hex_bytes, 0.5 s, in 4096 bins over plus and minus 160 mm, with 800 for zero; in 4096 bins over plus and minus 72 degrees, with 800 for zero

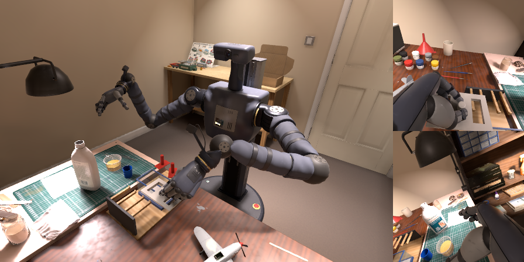R -369 380 912, 36 51 -78, -90 -2 -44, 96, tips 15 -12 123, 21 106 124, 4 106 125, -13 107 122, -28 104 102. L -83 468 494, -65 73 22, 32 0 95, 5, tips 15 -31 124, 16 -57 126, 7 -45 64, -10 -42 57, -22 -41 52. Base. Camera 593, 2 47 89, 100 -4 0

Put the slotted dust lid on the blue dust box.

800800800800800800000800800800800800800800800800800800800800800800989B34A3E800800800FFF8008008008048107F58008027EF800800800800800800800800800
